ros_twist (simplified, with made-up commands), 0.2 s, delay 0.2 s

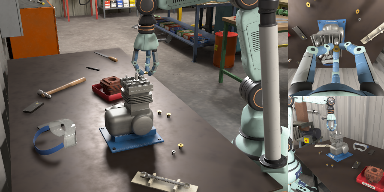R 374 144 287, 0 0 -100, -17 99 0, 17, tips 0 -16 146, 15 9 146, -14 8 146. Base. Camera -22 1242 711, 32 -86 -41, -94 -34 0

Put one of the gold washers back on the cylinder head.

twist: {linear: {x: 0.002, y: 0.002, z: -0.042}, angular: {x: 0.00, y: 0.00, z: 0.00}}
gripper: {position: 0.002}
thumb: {thumb_x: 0.000, thumb_y: 0.000, thumb_z: 0.000}
index: {index_x: 0.000, index_y: 0.000, index_z: 0.000}
middle: {middle_x: 0.000, middle_y: 0.000, middle_z: 0.000}
cmd_vel: {linear: {x: 0.000, y: 0.000}, angular: {z: 0.00}}
